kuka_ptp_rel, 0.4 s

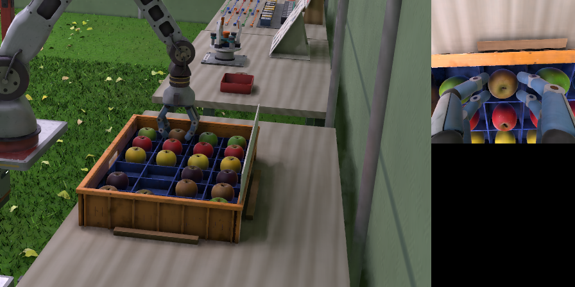R joints -20 28 117 0 34 20, 750 163 75, 1 0 -100, 100 -1 1, 47, tips 19 -31 146, 18 32 146, -18 32 146, -18 -32 147. Torso joints 378. Base. Camera 1075 -1788 797, -10 93 -35, 99 13 6

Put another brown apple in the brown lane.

PTP_REL {A1 0.00, A2 0.49, A3 0.04, A4 0.00, A5 -0.53, A6 0.00}
GRIP(26.9)
SET_thumb({thumb_x 0.0, thumb_y 9.7, thumb_z -2.4})
SET_index({index_x 0.0, index_y -13.7, index_z -3.8})
SET_middle({middle_x 0.0, middle_y -14.1, middle_z -3.8})
SET_ring({ring_x 0.0, ring_y 14.4, ring_z -3.8})
